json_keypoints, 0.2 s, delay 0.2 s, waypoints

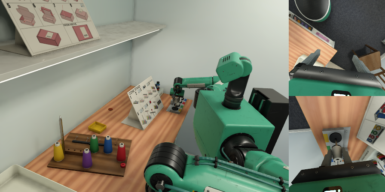R 87 -760 109, -14 -39 -91, 95 -33 0, 33. L 432 488 385, 0 0 -100, 0 100 0, 110. Base. Camera 516 779 881, -9 -90 -43, -99 6 8
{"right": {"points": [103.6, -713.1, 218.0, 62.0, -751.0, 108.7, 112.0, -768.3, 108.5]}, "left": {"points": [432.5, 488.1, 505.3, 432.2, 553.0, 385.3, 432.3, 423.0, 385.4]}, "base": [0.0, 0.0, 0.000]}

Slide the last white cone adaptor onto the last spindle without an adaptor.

{"right": {"points": [102.6, -715.9, 166.8, 65.5, -755.4, 57.6, 106.5, -769.6, 57.4]}, "left": {"points": [433.1, 488.1, 505.1, 433.0, 553.1, 385.1, 433.0, 423.1, 385.1]}, "base": [0.2, -0.6, 0.001]}
